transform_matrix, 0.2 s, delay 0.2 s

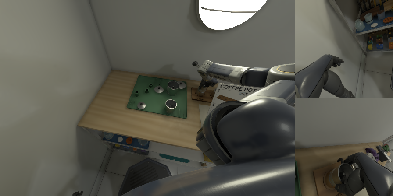R 416 -633 891, 0 -1 -100, 4 -100 1, 47, tips 15 13 124, 23 75 125, 7 74 125, -10 43 56, -22 42 51. L 140 363 602, 0 0 -100, -100 -10 0, 96, tips 15 12 123, 21 -106 124, 4 -106 125, -13 -107 122, -28 -104 102. Base. Camera 98 -31 1459, 55 -25 -80, -41 -91 0
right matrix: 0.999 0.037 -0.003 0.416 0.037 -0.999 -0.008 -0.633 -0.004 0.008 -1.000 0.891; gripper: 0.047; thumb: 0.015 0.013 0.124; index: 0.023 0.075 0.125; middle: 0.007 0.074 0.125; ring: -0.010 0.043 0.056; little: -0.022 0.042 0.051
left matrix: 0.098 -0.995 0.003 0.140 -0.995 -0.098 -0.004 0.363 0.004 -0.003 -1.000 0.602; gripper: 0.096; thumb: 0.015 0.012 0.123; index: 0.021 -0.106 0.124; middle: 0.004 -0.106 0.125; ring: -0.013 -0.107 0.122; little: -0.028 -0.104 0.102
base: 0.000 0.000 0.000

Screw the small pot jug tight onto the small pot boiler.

right matrix: 0.969 -0.249 0.000 0.415 -0.249 -0.969 -0.001 -0.632 0.000 0.001 -1.000 0.888; gripper: 0.032; thumb: 0.019 0.059 0.109; index: 0.021 0.052 0.119; middle: 0.006 0.052 0.116; ring: -0.011 0.044 0.055
left matrix: 0.098 -0.995 0.003 0.140 -0.995 -0.098 -0.003 0.363 0.004 -0.003 -1.000 0.601
base: 0.000 0.000 -0.001
